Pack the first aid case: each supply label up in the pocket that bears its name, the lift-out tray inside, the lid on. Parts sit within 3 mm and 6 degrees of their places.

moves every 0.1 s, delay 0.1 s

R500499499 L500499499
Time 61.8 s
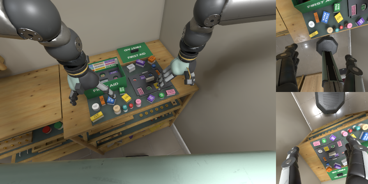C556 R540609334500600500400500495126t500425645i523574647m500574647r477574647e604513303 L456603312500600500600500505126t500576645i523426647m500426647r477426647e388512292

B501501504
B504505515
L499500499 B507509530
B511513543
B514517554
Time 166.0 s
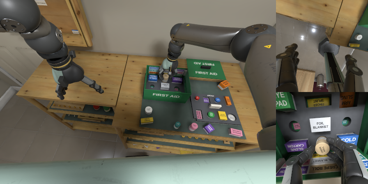C557 R545657386497600501401496513035t500474645i523521646m500527647r477520646e579554324 L443603318500600500600500505126t500576645i523426647m500426647r477426647e382509283

R501505498t500508498
R500505498t500507498m500491498
R500502499t500506499r500501500
Rt500504499i500501500m500492498r500502500
hold
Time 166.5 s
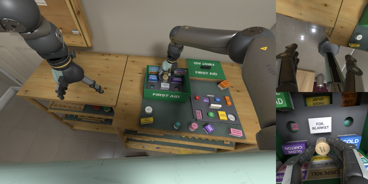C556 R545659386497600501401496513035t500475645i523520646m500527647r477518646e578556324 L443603318500600500600500505126t500576645i523426647m500426647r477426647e382510283

Rt500503499
Rm500494499
Rt500501500m500498500
R501501498t500501500m500501500
Rt500499500
R501499499i500501500m500501500r500501500
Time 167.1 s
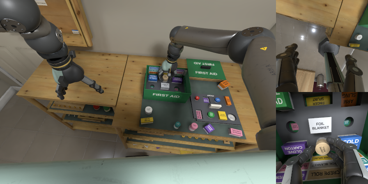C556 R545659386497600501401496513037t500474645i523521646m500528647r477520646e578556324 L443603318500600500600500505126t500576645i523426647m500426647r477426647e382510283

R500498499t500498500i500502500r500502500
Rt500497500i500504500m500503500r500504500
R500497498t500494500i500508500m500506499r500509500
R501496498i500509500r500510500
R501492499t500496500m500502500
R500486499m500499500
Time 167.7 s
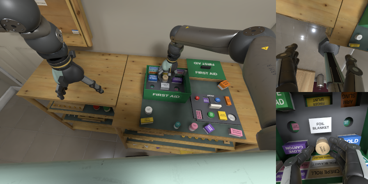C556 R546658386497600501401497513048t500468645i523529646m500534647r477529646e579555324 L443603318500600500600500505126t500576645i523426647m500426647r477426647e382509283

R499475497m500498500
R498465494
R493460485
R486464473e512476495
R479475460500500499500e513479494
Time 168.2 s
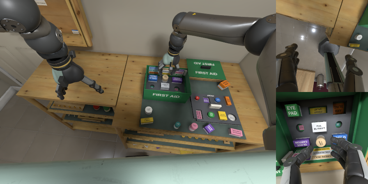C557 R544644383496600501401496513048t500467645i523532646m500533647r477532646e584547322 L443603318500600500600500505126t500576645i523426647m500426647r477426647e382509282

R473486449e509483495
R471495444e505492497
R469498443500499499500e501495499
R469500443e493489501
R469500443e487491503
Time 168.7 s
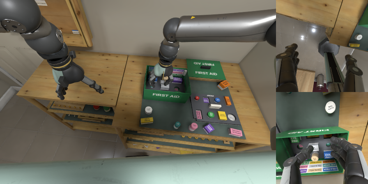C556 R527637353498600502401498512048t500467645i523532646m500532647r477532646e590539320 L443603318500600500600500505126t500576645i523426647m500426647r477426647e381510283

R472504448499500499500e484501506
R477511456e483508507
R484521469
R491530482
R496534491
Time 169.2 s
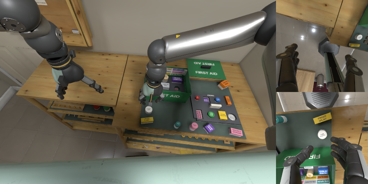C556 R515644330500600502401500512048t500467645i523532646m500532647r477532646e582539323 L443602319500600500600500505126t500576645i523426647m500426647r477426647e382509283

R500533497
R501525498e499522502
R501515498
R501507499
hold
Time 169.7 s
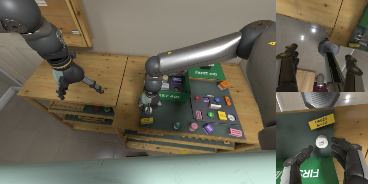C556 R514658329500600501401500512048t500467645i523532646m500532647r477532646e579551324 L443603318500600500600500505126t500576645i523426647m500426647r477426647e382510283

hold
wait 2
R501502499t500499500i500501501r500501501
R501506499
R501512499i500501500r500501500
R501516499
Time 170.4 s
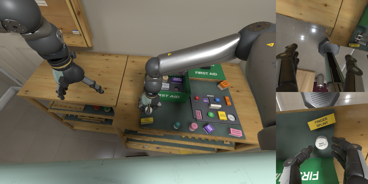C556 R514660329499600501401499512048t500467645i523533647m500532647r477533647e579553324 L443603318500600500600500505126t500576645i523426647m500426647r477426647e382510283

R501514499
R501509499500500500500
hold
hold
R500499499
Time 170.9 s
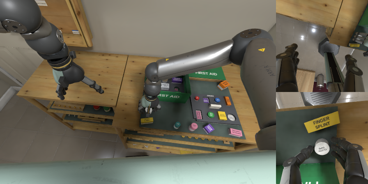C556 R515666329500600501401500512049t500466645i523533646m500532647r477533646e578557324 L443603318500600500600500505126t500576645i523426647m500426647r477426647e382510283

hold
Rt500502500i500499500m500498500r500499500
Rt500505500i500495500m500495500r500495500
Rt500505500m500495500
Rt500506500i500495500m500495500r500495500
Rt500505500i500495500m500495500r500495500
Rt500501500i500495500m500499500r500495500
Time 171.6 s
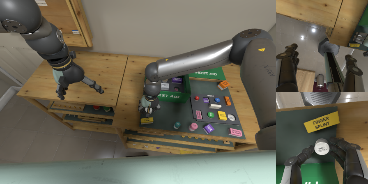C556 R514666329500600501401500512040t500471645i523528646m500528647r477528646e578557324 L443603318500600500600500505126t500576645i523426647m500426647r477426647e382510283

Rt500505499i500499500m500497499r500499500
Rt500512496i500497499m500493498r500497499
Rt500519493i500494498m500489497r500494498
Rt500518494i500493498m500487497r500493498
R501499499t500517495i500493499m500483496r500493499
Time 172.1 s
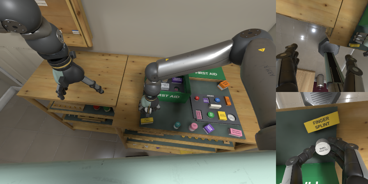C556 R514666329500600501401500512036t500475644i523523646m500529647r477523645e578557324 L443603318500600500600500505126t500576645i523426647m500426647r477426647e382510283

R501494499t500515495m500480495r500494499
R501487499t500513496i500497500m500481496r500495499
R502476499t500511497i500499500m500486497r500497499
R505467499500502500500t500509498i500501500m500488498r500499500
R516468498500506500500t500507498e519477495
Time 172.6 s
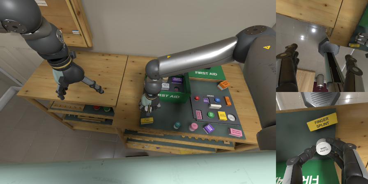C556 R515661329500600501401499512036t500477644i523519645m500530647r477520645e580554324 L443603318500600500600500505126t500576645i523426647m500426647r477426647e382510283

R529476497500510500500t500506499i500502500m500489498r500501500
R544486496500516500500t500504499i500502500m500490498r500501500
R556494494500521500500i500502500r500501500
R563498493500522500500t500503499m500491498r500502500
R564500493500523500500m500488497r500501500e554499464
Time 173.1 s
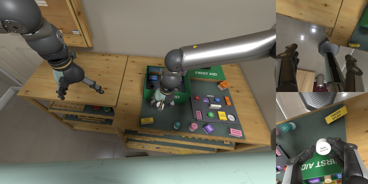C556 R534650328500600502407499536037t500476645i523521645m500530647r477521646e600547316 L443603318500600500600500505126t500576645i523426647m500426647r477426647e382510283

R565500493499524500500t500505499m500487497
R563499494499523499500t500508498i500498500m500487497r500498500
R563499494500523499500t500511497m500487497r500497499
R564499494500524499500e539502450
R565499494500524499500e531502451
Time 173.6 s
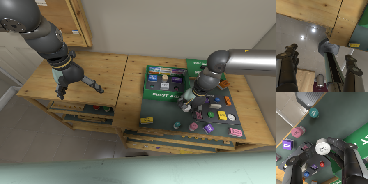C556 R565649325500600501428500569037t500475645i523521645m500529647r477522646e627547292 L443602318500600500600500505126t500576645i523426647m500426647r477426647e381510283

R565500494500524499500t500508498m500489498e526505452
R562500493500523500500t500507498m500490498r500500501e521507453
R562499493500523500500t500506498i500501500
R563503494500524499500t500505499m500490498r500501500
R562508494500524499500t500504499i500502500m500491498r500501500
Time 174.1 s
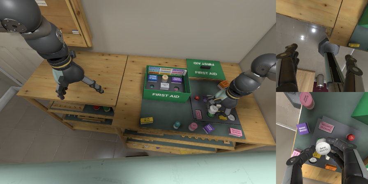C556 R604650322500600501470499596037t500475645i523520645m500529647r477521646e641550265 L443603319500600500600500505126t500576645i523426647m500426647r477426647e381510283

R556516494500521499500r500502500
R548521495500518499500m500490498
R533518497500512499500t500506498m500489497r500501500
R519512497501507499500t500507498i500499500m500488497r500499500
R508505498501503499500t500508498i500498500r500498500
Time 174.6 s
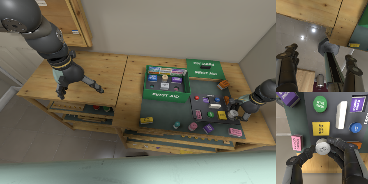C556 R633658320500600500507500600037t500474645i523522645m500529647r477522646e643554255 L442603319500600500600500505126t500576645i523426647m500426647r477426647e381510283

Rt500510498m500488498
Rt500509498m500488497
Rt500508498m500489498
R499499500t500505499i500501500m500490498r500501500
Rt500504499i500502500m500491498
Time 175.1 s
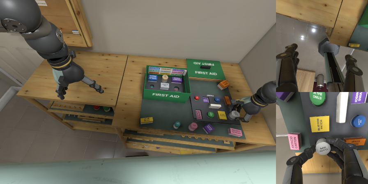C556 R635660320501600500509500600036t500475645i523520645m500529647r477521646e644554254 L443603319500600500600500505126t500576645i523426647m500426647r477426647e381510283

R498499499t500503499m500492498r500502500
Rt500502499i500502500
R498498499t500503499
Rt500506498i500500501m500490498r500499500
Rt500511497i500497500m500488497r500497499
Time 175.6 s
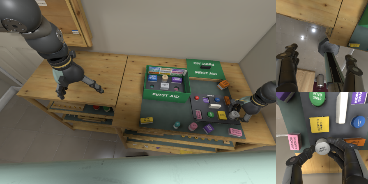C556 R635660320501600500509500600037t500473645i523522646m500529647r477523646e643554255 L443603319500600500600500505126t500576645i523426647m500426647r477426647e381510283

Rt500513496i500496499m500487497r500496499
R499500499t500512497
R500501497499501501500t500510497m500489497r500499500
R500502497t500508498i500501500m500489498
R500503498t500507499m500490498r500500501
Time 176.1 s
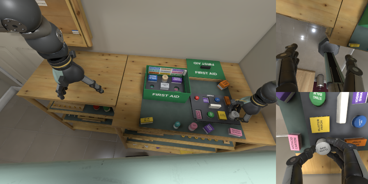C556 R635661319500600499510501599036t500475645i523519645m500529647r477520645e643554255 L443603319500600500600500505126t500576645i523426647m500426647r477426647e381510283

R499504498t500506499i500502501r500501500
R499505498t500505499
R499505499t500504499i500502501m500491498r500502500
R499504499t500503499
R499504499i500502500m500492498
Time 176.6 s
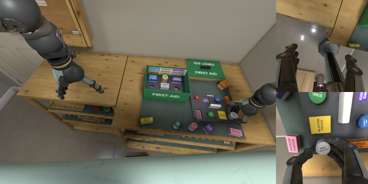C556 R635663319500600499510501599037t500475645i523521646m500529647r477521645e643554256 L443603319500600500600500505126t500576645i523426647m500426647r477426647e381510283

R499504499
Rt500505499i500500499m500490498
Rt500508498i500498500m500489498r500499500
Rt500511497i500497500m500488498r500497500
Ri500497500
Rt500508498i500499500m500491499r500499500
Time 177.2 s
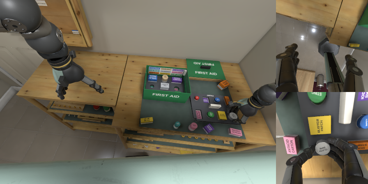C556 R635665319500600500510500599037t500474645i523522646m500528647r477522646e643554257 L443603319500600500600500505126t500576645i523426647m500426647r477426647e381510283

R499501499t500502500i500501500m500496500r500501500
Rt500499500i500502500m500499500r500502500
Rt500499500i500503500m500501500r500502500
R500500499t500499500r500503500
R500499499t500499500i500502500m500502500
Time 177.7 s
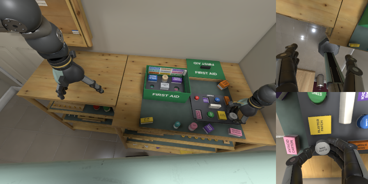C556 R635665319500600500510500599039t500473646i523522646m500529647r477522646e643554257 L443603319500600500600500505126t500576645i523426647m500426647r477426647e381510284

Rt500497500i500504500m500504500r500504500
R499498499t500492499i500508500m500508500r500508500
R499497499i500508500m500510500r500508500
R499492499t500495500i500506501m500506500r500506501
R499487499t500498500m500501500
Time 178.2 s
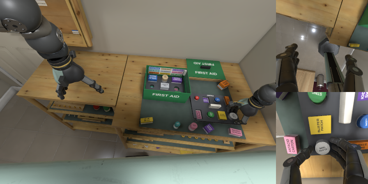C556 R635664319500600499510501599054t500466645i523530646m500537647r477530646e643554256 L443603319500600500600500505126t500576645i523426647m500426647r477426647e381510283

R499483497m500497500
R498483494500501500500i500501500m500496500r500501500
R495489483500504500500m500496500
R492495471500506500500
R491499461501508500500
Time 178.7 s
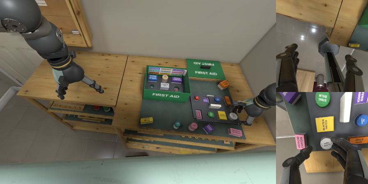C556 R634658314500600500514500599052t500465645i523533647m500534647r477533647e644554250 L443603319500600500600500505126t500576645i523426647m500426647r477426647e381510283

R490500458501509500500
R491501466500507500500
R494501480500504500500
R497501491
R499500497
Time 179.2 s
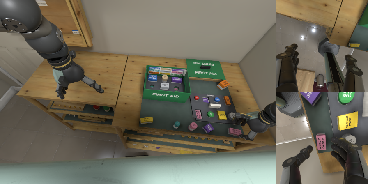C556 R630658298500600501526499597051t500465645i523533647m500534647r477533647e645555233 L443603319500600500600500505126t500576645i523426647m500426647r477426647e381510284

hold
hold
hold
hold
R499499498
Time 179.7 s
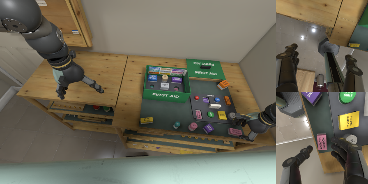C556 R630659298500600500526500597051t500465645i523533647m500534647r477533647e644555232 L443603319500600500600500505126t500576645i523426647m500426647r477426647e381510284

hold
hold
hold
R499502499t500504500i500497500m500496500r500496500
R499506500500500499500t500505500i500495500m500495500r500495500
R499511500t500505500i500495500m500495500r500495500
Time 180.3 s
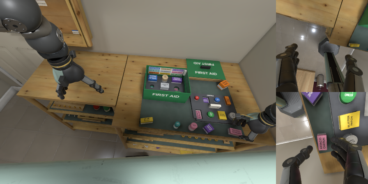C556 R630659297500600500526500597050t500465645i523532647m500533647r477532647e644555232 L443603319500600500600500505126t500576645i523426647m500426647r477426647e381510284

R499515500i500499500m500499500r500499500
R499513499t500509498i500496499m500495499r500496499
R499508499t500501500i500499500m500499500r500499500
R499503498t500507498i500496499m500496499r500496499e499505500
Rt500498500i500500501m500500501r500500501e500504498
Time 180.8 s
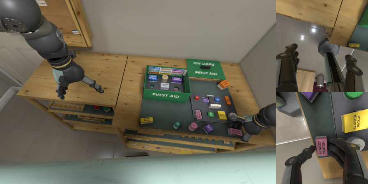C556 R630666298501600500526500597036t500473644i523527646m500527646r477527646e645555236 L443603319500600500600500505126t500576645i523426647m500426647r477426647e381510284

hold
Rt500497501m500501500r500501500
hold
hold
R499499500
hold
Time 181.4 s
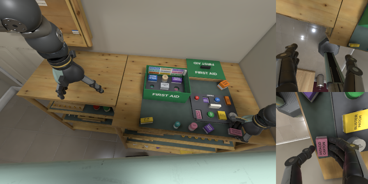C556 R630666298501600500526500597038t500471645i523527647m500527646r477527646e645556236 L443603319500600500600500505126t500576645i523426647m500426647r477426647e381510284

hold
hold
Rt500503500i500495499m500497500r500497500
Rt500505500i500494499m500494500r500496500
Rt500505500i500494499m500496500r500496500
Rt500505500i500495500m500496500r500496500
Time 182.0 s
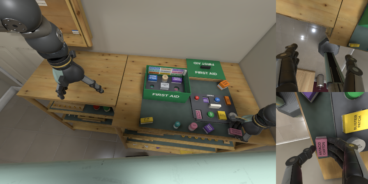C556 R630666298501600500526500597032t500474645i523523646m500523646r477524646e645556236 L443603319500600500600500505126t500576645i523426647m500426647r477426647e381510284

Rt500505500i500496500m500496500r500496500
Rt500499500i500501500m500496500r500496500
Rt500503499i500498500m500499500r500499500
Rt500511496i500494498m500496498r500496498
Rt500519493i500491497m500493497r500493497
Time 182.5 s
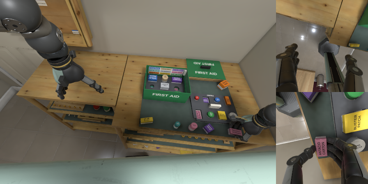C556 R630666298501600500526500597028t500475645i523521647m500521647r477521647e645556236 L443603319500600500600500505126t500576645i523426647m500426647r477426647e381510284

Rt500520492i500490497m500491497r500491497
R499496499
R499491499t500518493
R499484500
R499478500
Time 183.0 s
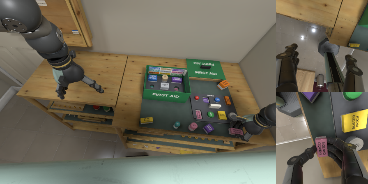C556 R630664298501600500526500597025t500478644i523520646m500521646r477521646e645556235 L443603319500600500600500505126t500576645i523426647m500426647r477426647e381510284

R495479502500495500500
R490487505500489500500
R484495510500481500500
R477498513500474500500
R473499516500469500500
